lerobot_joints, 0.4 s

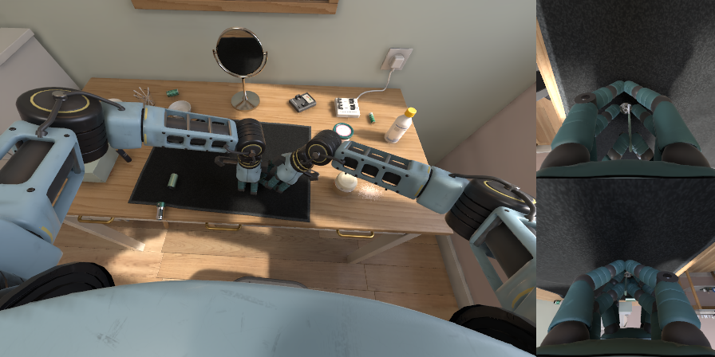R joints 55 29 -82 91 -101 51 54, 441 37 39, 0 57 -82, -100 0 0, 0, tips 19 -7 131, 19 6 130, -19 8 131, -19 -8 131. L joints 80 27 -110 95 -105 71 74, 435 96 20, 1 8 -100, 100 0 1, 0, tips 19 4 132, 19 -8 133, -19 -16 131, -19 17 131. Torso joints 685. Base. Head 6 60. Camera 120 7 618, 49 5 -87, 10 -100 0
{"right_j1.pos": 54.7, "right_j2.pos": 28.8, "right_j3.pos": -81.9, "right_j4.pos": 91.3, "right_j5.pos": -101.5, "right_j6.pos": 51.0, "right_j7.pos": 54.3, "right_grip.pos": 0, "right_thumb_x.pos": 18.6, "right_thumb_y.pos": -7.3, "right_thumb_z.pos": 130.5, "right_index_x.pos": 18.6, "right_index_y.pos": 5.8, "right_index_z.pos": 130.2, "right_middle_x.pos": -18.6, "right_middle_y.pos": 7.7, "right_middle_z.pos": 130.7, "right_ring_x.pos": -18.6, "right_ring_y.pos": -7.7, "right_ring_z.pos": 130.8, "left_j1.pos": 79.6, "left_j2.pos": 26.6, "left_j3.pos": -110.1, "left_j4.pos": 95.1, "left_j5.pos": -104.7, "left_j6.pos": 70.6, "left_j7.pos": 73.8, "left_grip.pos": 0, "left_thumb_x.pos": 18.6, "left_thumb_y.pos": 3.8, "left_thumb_z.pos": 132.1, "left_index_x.pos": 18.6, "left_index_y.pos": -7.6, "left_index_z.pos": 132.6, "left_middle_x.pos": -18.6, "left_middle_y.pos": -15.5, "left_middle_z.pos": 130.9, "left_ring_x.pos": -18.6, "left_ring_y.pos": 16.8, "left_ring_z.pos": 131.1, "t1.pos": 685.4, "forward.pos": 0.0, "left.pos": 0.0, "turn_left.pos": 0.0, "pan.pos": 5.6, "tilt.pos": 60.2}

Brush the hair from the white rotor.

{"right_j1.pos": 54.5, "right_j2.pos": 30.1, "right_j3.pos": -81.8, "right_j4.pos": 92.2, "right_j5.pos": -101.2, "right_j6.pos": 51.0, "right_j7.pos": 53.8, "right_grip.pos": 0, "right_thumb_x.pos": 18.6, "right_thumb_y.pos": -5.3, "right_thumb_z.pos": 129.8, "right_index_x.pos": 18.6, "right_index_y.pos": 2.6, "right_index_z.pos": 128.8, "right_middle_x.pos": -18.6, "right_middle_y.pos": 3.1, "right_middle_z.pos": 129.4, "right_ring_x.pos": -18.6, "right_ring_y.pos": -3.1, "right_ring_z.pos": 129.4, "left_j1.pos": 79.6, "left_j2.pos": 26.6, "left_j3.pos": -110.1, "left_j4.pos": 95.1, "left_j5.pos": -104.7, "left_j6.pos": 70.6, "left_j7.pos": 73.8, "left_grip.pos": 0, "left_thumb_x.pos": 18.6, "left_thumb_y.pos": -3.3, "left_thumb_z.pos": 128.8, "left_index_x.pos": 18.6, "left_index_y.pos": 3.4, "left_index_z.pos": 127.7, "left_middle_x.pos": -18.6, "left_middle_y.pos": -8.2, "left_middle_z.pos": 128.4, "left_ring_x.pos": -18.6, "left_ring_y.pos": 9.6, "left_ring_z.pos": 128.5, "t1.pos": 685.3, "forward.pos": 0.0, "left.pos": 0.0, "turn_left.pos": 0.0, "pan.pos": 5.6, "tilt.pos": 60.2}
